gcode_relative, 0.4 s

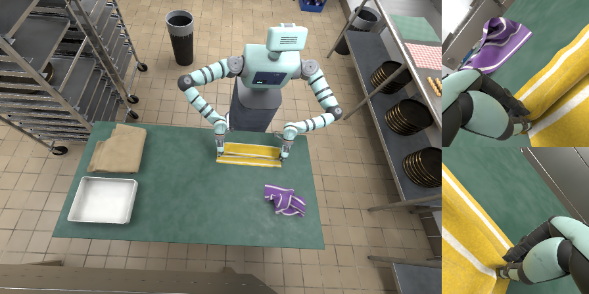R 535 -294 22, 8 0 -100, 100 0 8, 0, tips 12 32 105, 18 43 106, 4 41 106. L 566 80 22, 8 -1 -100, -99 7 -8, 0, tips 13 -32 105, 18 -43 106, 5 -42 105. Base. Camera 1022 -376 1147, -43 7 -90, 2 100 7

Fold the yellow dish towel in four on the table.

T1 G91 G1 X-2.2 Y0.7 Z-2.9 A0.1 B1.2 C0.0 S0.0
T2 G91 G1 X-2.1 Y0.3 Z-4.2 A0.0 B1.6 C0.0 S0.2
